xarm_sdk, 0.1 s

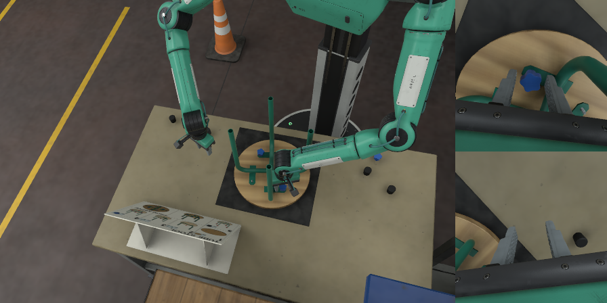R 514 -285 116, -1 1 -100, -14 -99 -1, 43. L 476 54 52, 1 -1 -100, 68 -74 2, 42. Base. Camera 1001 336 1431, -35 -35 -87, -55 83 -12
right.set_servo_cartesian([514.5, -285.4, 115.6, -179.6, 0.4, -7.8])
right.set_gripper_position(329)
left.set_servo_cartesian([476.1, 54.4, 51.7, 179.1, -0.4, 42.6])
left.set_gripper_position(328)
base.move(0.0, 0.0, 0.0)

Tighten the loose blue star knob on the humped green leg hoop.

right.set_servo_cartesian([514.5, -285.3, 115.1, -179.7, 0.4, -7.8])
left.set_servo_cartesian([476.2, 54.1, 51.0, 179.2, -0.3, 45.4])
left.set_gripper_position(143)
base.move(0.1, 0.1, 0.0)
